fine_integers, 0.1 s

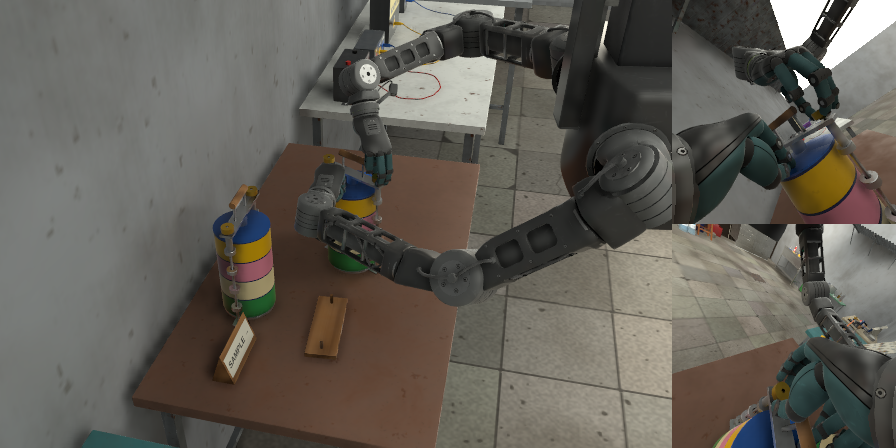R 448 -189 278, 0 1 -100, -34 94 1, 28, tips 15 26 124, 24 68 125, 6 68 126, -10 40 65. L 539 -188 237, -7 -68 -73, 7 73 -68, 0, tips 15 -46 120, 24 -49 125, 6 -50 126, -10 -41 63. Base. Camera 430 1193 1125, 7 -81 -58, -100 -8 -1
44782,-18921,27798,-5455,30920,85,2758,1456,2566,12421,2397,6806,12547,627,6842,12575,-975,4029,6455,53898,-18791,23683,-1444,-28871,11387,0,1486,-4567,12012,2412,-4856,12506,601,-5033,12554,-1019,-4093,6264,0,0,0

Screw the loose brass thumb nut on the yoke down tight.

44629,-18880,27723,-5413,30931,71,1764,1456,3066,12421,2397,6306,12547,627,6242,12475,-974,4010,6608,53550,-18670,22183,-1406,-28926,11093,0,1518,-4175,12195,2300,-4481,12359,546,-4504,12372,-1020,-4082,6197,-2,-9,-3
